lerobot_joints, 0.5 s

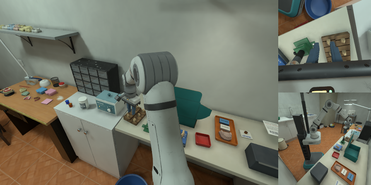R joints 2 29 97 -1 55 57, 601 -23 136, -2 -1 -100, 86 51 -2, 26. Torso joints 493. Base. Camera 8 123 692, 79 -26 -56, -31 -95 0
{"j1.pos": 2.2, "j2.pos": 28.6, "j3.pos": 97.5, "j4.pos": -0.5, "j5.pos": 55.2, "j6.pos": 57.4, "grip.pos": 24, "t1.pos": 492.6, "forward.pos": 0.0, "left.pos": 0.0, "turn_left.pos": 0.0}

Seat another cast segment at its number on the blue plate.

{"j1.pos": 0.7, "j2.pos": 40.4, "j3.pos": 85.4, "j4.pos": 0.0, "j5.pos": 54.9, "j6.pos": 51.9, "grip.pos": 23, "t1.pos": 492.7, "forward.pos": 0.0, "left.pos": 0.0, "turn_left.pos": 0.0}
